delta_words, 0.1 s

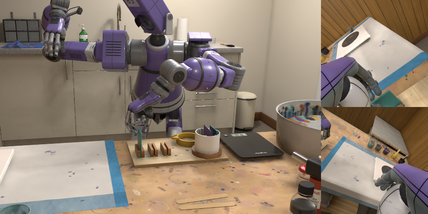R -404 184 1388, 0 100 0, -3 0 -100, 96, tips 15 -12 123, 21 106 124, 4 106 125, -13 107 122. L -61 397 1075, 0 100 0, 98 0 21, 14, tips 15 -32 124, 24 -62 125, 6 -62 125, -10 -40 66. Base. Camera 1250, 1 28 96, 100 -2 0

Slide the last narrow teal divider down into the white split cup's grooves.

L right 0 close 2t500498500i500502500m500503500r500500499
